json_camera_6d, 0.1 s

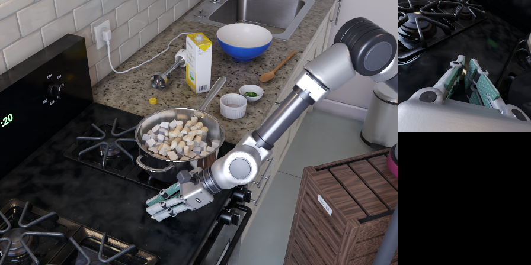R -103 190 1142, -83 47 29, -7 -62 78, 12. Camera 879, 2 -79 -61
{"arm": {"position": [-0.103, 0.190, 1.142], "rotation": [-0.549, -0.629, -0.550, -0.072, -0.620, 0.782], "gripper": 0.012}}

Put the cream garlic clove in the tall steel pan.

{"arm": {"position": [-0.102, 0.189, 1.143], "rotation": [-0.548, -0.629, -0.551, -0.073, -0.621, 0.781], "gripper": 0.009}}
